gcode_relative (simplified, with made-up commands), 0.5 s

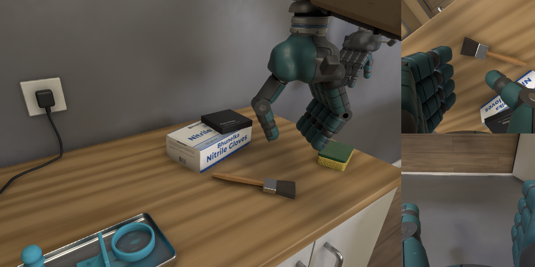R 662 -241 87, 0 0 -100, 0 100 0, 156, tips 0 -96 181, 43 93 184, 14 93 184, -14 93 184, -43 93 184. L 374 479 138, -2 1 -100, 52 85 0, 50, tips 0 42 180, 43 -34 183, 14 -34 183, -14 -34 183, -43 -34 183. Camera 54 899 369, 76 -48 -44, -53 -85 0

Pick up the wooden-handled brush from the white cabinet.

T2 G91 G1 X4.4 Y14.4 Z-21.7 A1.3 B-0.8 C36.7 S49.7
T2 M100 (thumb) 0.0 -0.3 -0.6
T2 M100 (index) 0.0 0.3 -0.7
T2 M100 (middle) 0.0 0.3 -0.7
T2 M100 (ring) 0.0 0.3 -0.7
T2 M100 (little) 0.0 0.3 -0.7
